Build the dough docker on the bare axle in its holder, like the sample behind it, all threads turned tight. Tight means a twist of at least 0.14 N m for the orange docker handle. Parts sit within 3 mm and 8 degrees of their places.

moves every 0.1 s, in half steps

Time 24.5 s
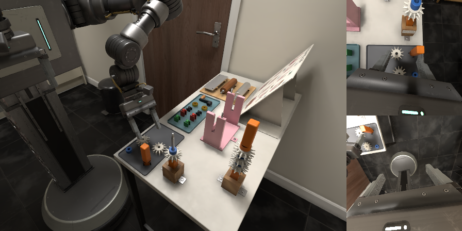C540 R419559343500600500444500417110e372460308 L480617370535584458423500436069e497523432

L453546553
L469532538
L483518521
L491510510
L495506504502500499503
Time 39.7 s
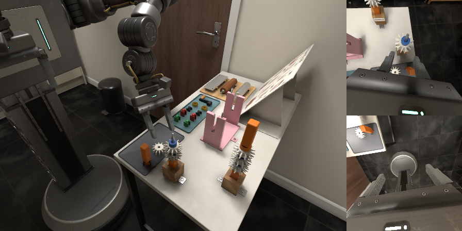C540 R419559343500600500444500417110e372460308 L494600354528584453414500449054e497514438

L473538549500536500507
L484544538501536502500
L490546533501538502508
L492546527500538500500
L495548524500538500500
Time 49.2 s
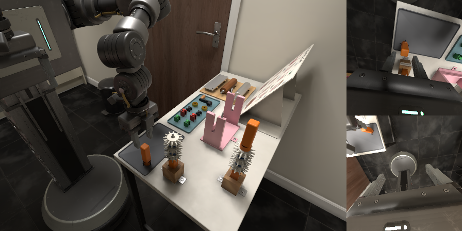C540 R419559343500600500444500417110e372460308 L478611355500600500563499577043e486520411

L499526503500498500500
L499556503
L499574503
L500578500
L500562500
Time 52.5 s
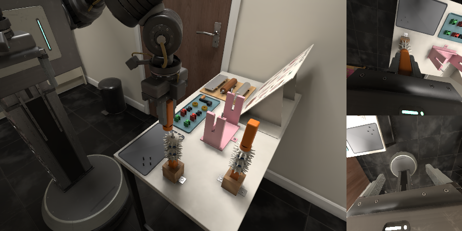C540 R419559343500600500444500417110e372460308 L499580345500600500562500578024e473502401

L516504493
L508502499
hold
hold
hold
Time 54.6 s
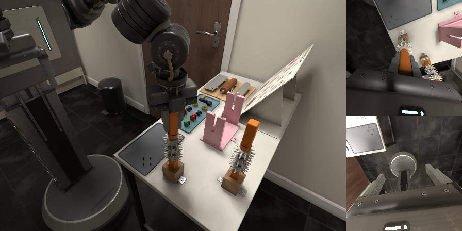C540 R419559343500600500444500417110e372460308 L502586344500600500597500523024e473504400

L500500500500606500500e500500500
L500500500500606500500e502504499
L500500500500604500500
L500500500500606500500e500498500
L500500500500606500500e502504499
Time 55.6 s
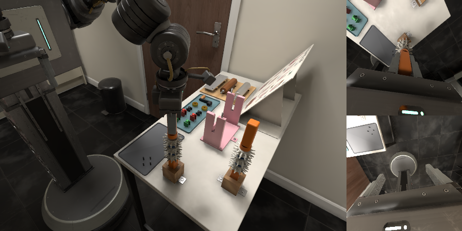C540 R419559343500600500444500417110e372460308 L502586344500600500482500402024e472503400

L500500500500606500500e503504503
L500500500500604500500e501500502
L500500500500606500500e501500502
L500500500500608500500e501500502
L500500500500606500500e501500502
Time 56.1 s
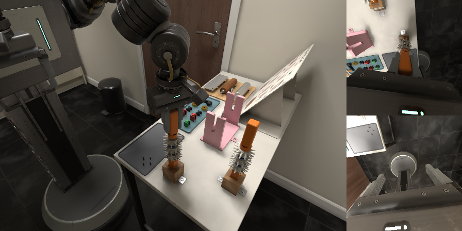C540 R419559343500600500444500417110e372460308 L502586344500600500412500452024e472503400

L500500500500604500500e501500502
L500500500500604500500e500500500
L500500500500606500500e500500500
L500500500500604500500e502504499
L500500500500588500500
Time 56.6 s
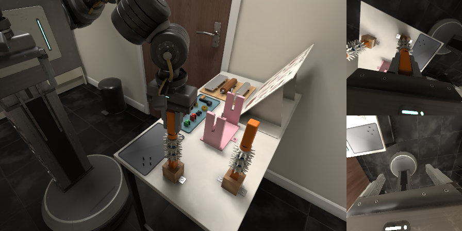C540 R419559343500600500444500417110e372460308 L502586344500600500416500554024e472504400

L500500500500568500500e500500500
L500500500500542500500
L500500500500520500514
L500500500500508500500
hold
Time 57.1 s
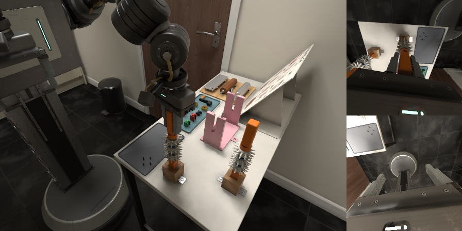C540 R419559343500600500444500417110e372460308 L502586344500600500434500575036e472503400

hold
hold
hold
L500500500500472500500
L500500500500440500500
L500500500500418500500
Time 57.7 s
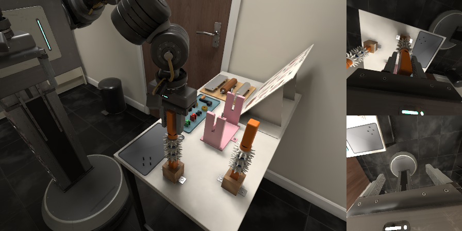C540 R419559343500600500444500417110e372460308 L502586343500600500415500552038e473505399

L500500500500402500500
L499500503500394500500e505508502
L499500503500392500500
L500498500500394500500e501500502
L500500500500392500500e499494503
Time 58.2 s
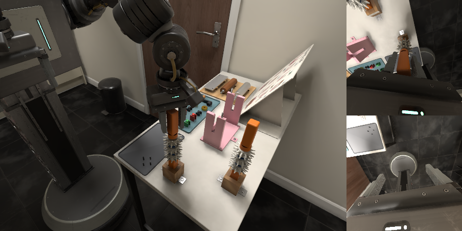C540 R419559343500600500444500417110e372460308 L502586344499600500406500466038e474507399

L500498500499392498500e501496502
L500500500500392500500e501500502
L500500500500394500500e500500500
L500500500500392500500e500500500
L500500500500394500500e498496501
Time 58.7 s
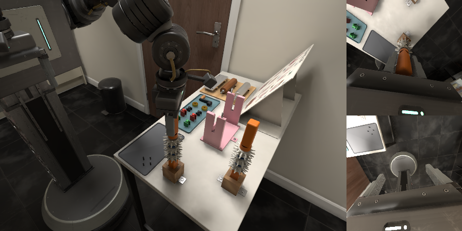C540 R419559343500600500444500417110e372460308 L502586344500600500489500401038e474507399

L500500500500392500500
L498498501500392500500e500502500
L498500501500392500500e501498502
L500498500500394500500e500500500
L500500500500392500500e500502500
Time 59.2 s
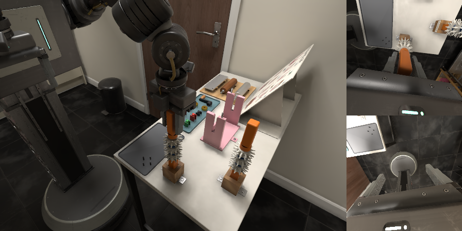C540 R419559343500600500444500417110e372460308 L502586344500600500572500430038e474507399

L500502500500392500500e498498501
L500500500500394500500e498496501
L500498500500392500500e498496501
L500498500500392500500
L498500501500392500500e502504499
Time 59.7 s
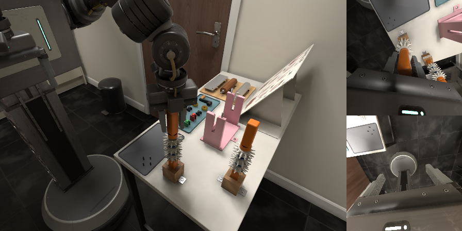C540 R419559343500600500444500417110e372460308 L502586344500600500597500524038e473507399

L500502500500400500500e501500502
L501500502500438500500
hold
hold
L500498500500500500481
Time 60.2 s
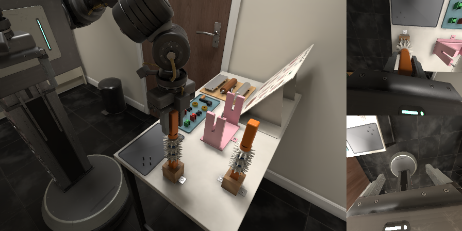C540 R419559343500600500444500417110e372460308 L502586344500600500575500566038e474508399

hold
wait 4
L500500500500500500494
hold
hold
L500500500500532500506
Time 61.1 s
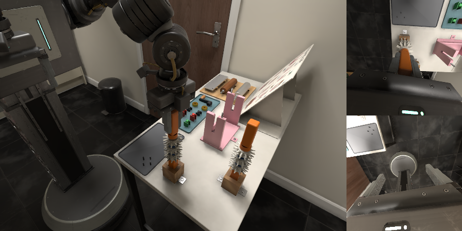C540 R419559343500600500444500417110e372460308 L502586344500600500577500564024e473508399

L500500500500566500500
L500500500500588500500
L498500501500602500500
L500500500500608500500
L500500500500610500500e499494503
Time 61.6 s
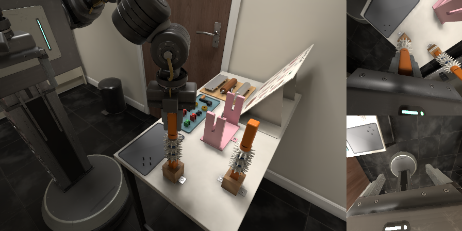C540 R419559343500600500444500417110e372460308 L502586344500600500599500490024e472503400

L500500500500610500500e503504501
L500500500500610500500
L500500500500612500500e498498501
L500500500500610500500e501504502
L500500500500610500500e502504499
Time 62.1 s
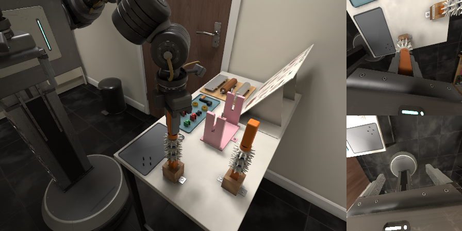C540 R419559343500600500444500417110e372460308 L502586344500600500532500405024e472503400

L500500500500610500500e503502501
L500500500500610500500e501500502
L500500500500610500500e500500500
L500500500500610500500e498496501
L500500500500610500500e500500500
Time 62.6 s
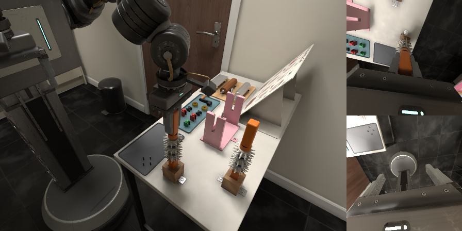C540 R419559343500600500444500417110e372460308 L502586344500600500435500424024e472503400

L500500500500610500500e501502502
L500500500500612500500e500500500
L500500500500612500500e500500500
L499500498500610500500e500502500
L499500498500610500500e500500500
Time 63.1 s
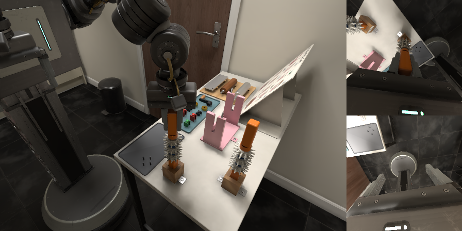C540 R419559343500600500444500417110e372460308 L502586344500600500402500517024e472503400

L500500500500608500500e500500500
L500500500500590500500
L500500500500570500500e503504501
L500500500500544500500
L500500500500520500514
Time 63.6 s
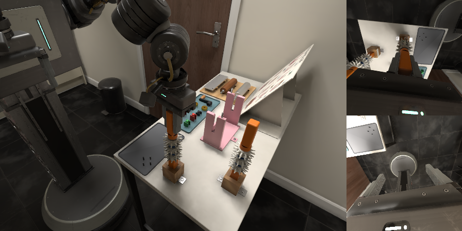C540 R419559343500600500444500417110e372460308 L502586344500600500432500574024e472504400

L500500500500508500500
hold
hold
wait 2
L500500500500472500500
L500500500500440500500
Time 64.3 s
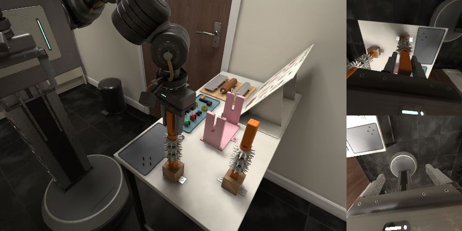C540 R419559343500600500444500417110e372460308 L502586344500600500428500569038e472504400

L500500500500416500500
L498500501500400500500
L500500500500394500500e503508501
L501500502500394500500
L498500501500394500500e501500502
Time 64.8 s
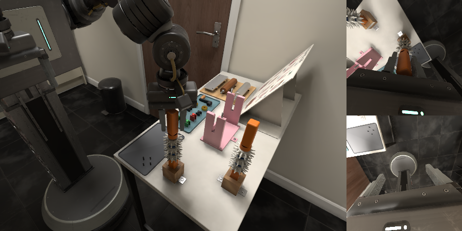C540 R419559343500600500444500417110e372460308 L502586344500600500401500486038e474508399

L500500500500392500500e501498502
L500498500500394500500e500498500
L500500500500392500500e501498502
L500502500500392500500e501498502
L500500500500392500500e500500500
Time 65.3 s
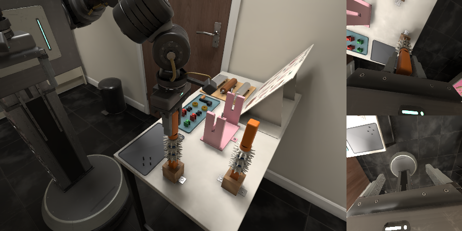C540 R419559343500600500444500417110e372460308 L502586344500600500460500408038e474507399

L498500501500392500500e500500500
L500500500500392500500e500502500
L500498500500392500500e500500500
L500500500500394500500e500500500
L501500502500394500500e500500500
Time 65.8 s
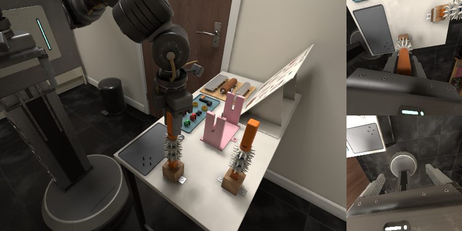C540 R419559343500600500444500417110e372460308 L502586343500600500556500417038e474507399

L501500502500394500500e499500498
L500498500500392500500e499500498
L498500501500392500500e499500498
L498500501500394500500e500500500
L500500500500394500500e498496501
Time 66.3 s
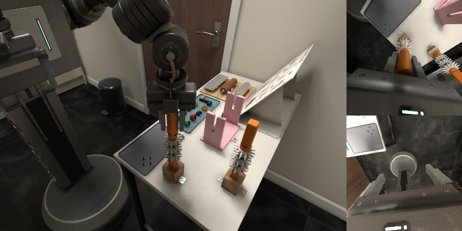C540 R419559343500600500444500417110e372460308 L502586344500600500600500494038e474507399

L500500500500392500500
L498500501500400500500e499502498
L500500500500438500500
L500498500500478500500
hold
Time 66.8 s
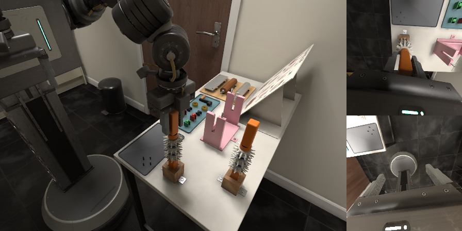C540 R419559343500600500444500417110e372460308 L502586344500600500575500567038e473507399

L500500500500500500481
hold
hold
hold
hold
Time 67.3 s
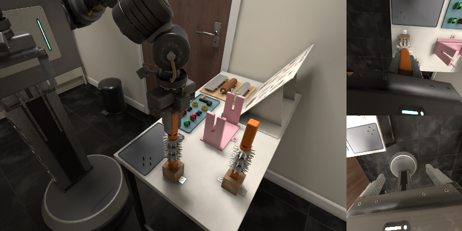C540 R419559343500600500444500417110e372460308 L502586344500600500575500567024e473508399

hold
L498500501500502500494
hold
L500500500500500500500
hold
hold
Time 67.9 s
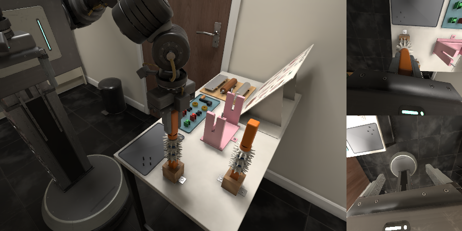C540 R419559343500600500444500417110e372460308 L502586344500600500575500566024e473508399

L500500500500532500506
L500500500500564500500
L500500500500588500500
L498500501500604500500
L500500500500610500500e497488503
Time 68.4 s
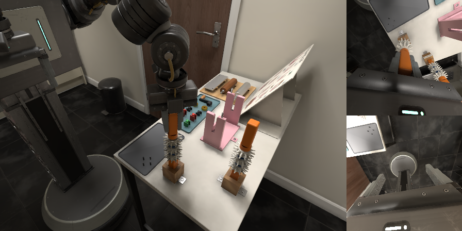C540 R419559343500600500444500417110e372460308 L502586344500600500599500510024e473504400

L500500500500610500500e501498502
L500500500500610500500
L500500500500610500500e498494501
L500500500500608500500e503504501
L500500500500610500500e503506501
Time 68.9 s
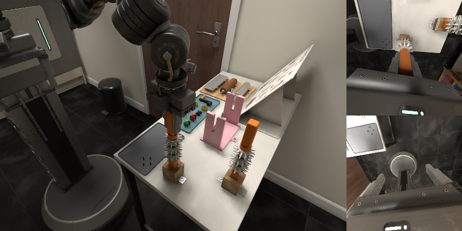C540 R419559343500600500444500417110e372460308 L502586344500600500568500426024e472503400

L500500500500610500500e501502502
L500500500500610500500e500500500
L500500500500612500500e500498500
L500500500500610500500e500498500
L500500500500610500500e501500502
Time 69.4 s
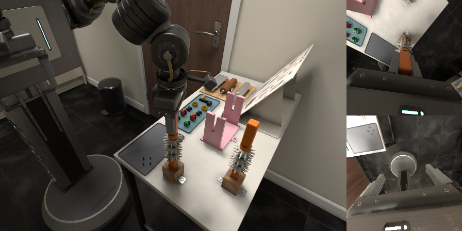C540 R419559343500600500444500417110e372460308 L502586344500600500462500408024e472503400

L500500500500612500500e501502502
L500500500500610500500e500502500
L500500500500610500500e502504499
L499500498500610500500
L500500500500610500500e500498500
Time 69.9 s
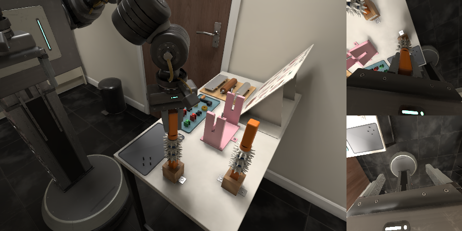C540 R419559343500600500444500417110e372460308 L502586344500600500401500486024e472503400

L500500500500610500500e503504501
L500500500500608500500e503502501
L500500500500592500500
L500500500500570500500e500500500
L500500500500542500500
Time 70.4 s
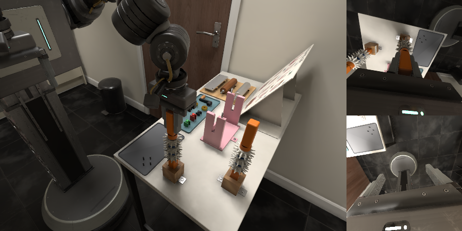C540 R419559343500600500444500417110e372460308 L502586344500600500427500568024e472503400

L499500498500520500514
L499500498500508500500
hold
hold
hold
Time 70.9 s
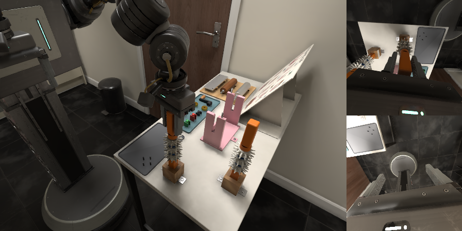C540 R419559343500600500444500417110e372460308 L502586343500600500434500575038e472503400

hold
L501500502500472500500
L501500502500440500500
L500500500500416500500
L500500500498402501500
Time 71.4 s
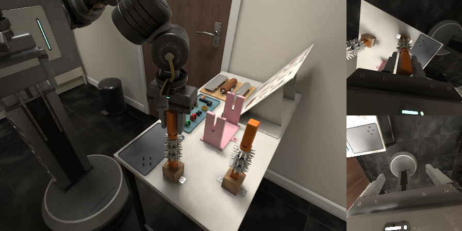C540 R419559343500600500444500417110e372460308 L502586344500600500406500535038e473506399

L500500500500394500500e504514500
L500500500500394500500e499504498
L498500501500392500500e499500498
L498498501500394500500e500498500
L500498500500392500500e500498500
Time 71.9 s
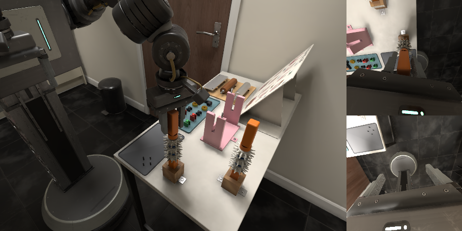C540 R419559343500600500444500417110e372460308 L502586344500600500420500440038e474507399

L500500500500392500500e500500500
L500502500500392500500e500500500
L500500500500392500500e500500500
L500498500500392500500e500500500
L500500500500394500500e498496501
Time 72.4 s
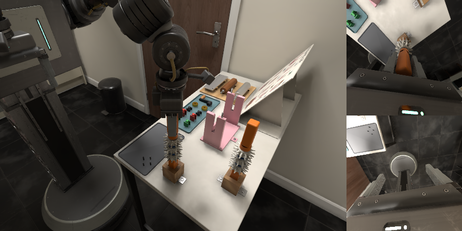C540 R419559343500600500444500417110e372460308 L502586344500600500509500400038e474507399

L500500500500394500500
L500500500500392500500e500502500
L501500502500392500500e500498500
L499498503500392500500e500496500
L498500501500392500500e500500500
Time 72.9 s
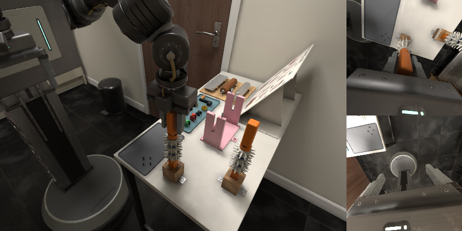C540 R419559343500600500444500417110e372460308 L502586344500600500589500455038e474507399

L500500500500392500500e499500498
L500500500500394500500e499500498
L500500500500394500500e500500500
L500500500500394500500e500502500
L500500500500398500500e500502500
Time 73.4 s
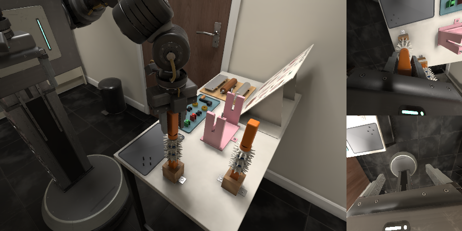C540 R419559343500600500444500417110e372460308 L502586344500600500586500551038e474507399

L498500501500438500500
L498500501500478500500
hold
L500500500500500500481
hold
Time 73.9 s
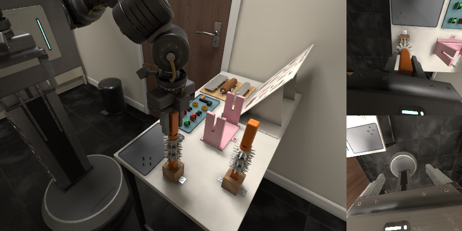C540 R419559343500600500444500417110e372460308 L502587344500600500575500566029e474508399

L500498500
hold
hold
L500498500500500500494
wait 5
L498496501
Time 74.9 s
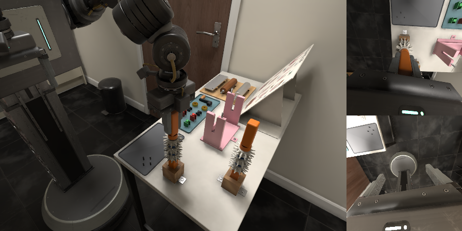C540 R419559343500600500444500417110e372460308 L502587344500600500575500566024e474508399

hold
hold
hold
L500498500500532500506
L500498500500566500500
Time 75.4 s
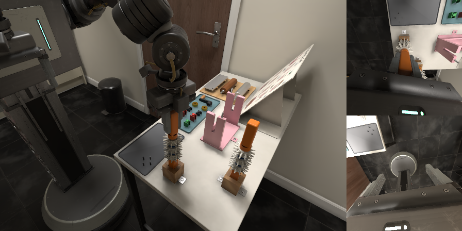C540 R419559343500600500444500417110e372460308 L502586344500600500585500553024e473507399

L500498500500588500500
L500498500500602500500
L500498500500608500500e496486506
L498498501500610500500e498490505
L500498500500610500500e499496503
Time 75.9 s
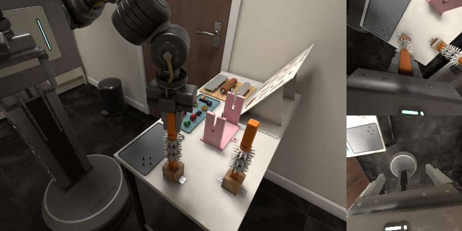C540 R419559343500600500444500417110e372460308 L502586344500600500592500460024e472503400

L500498500500610500500e501500502
L500498500500610500500e501500502
L498498501500610500500e501498502
L498498501500612500500e501500502
L500498500500612500500e501500502
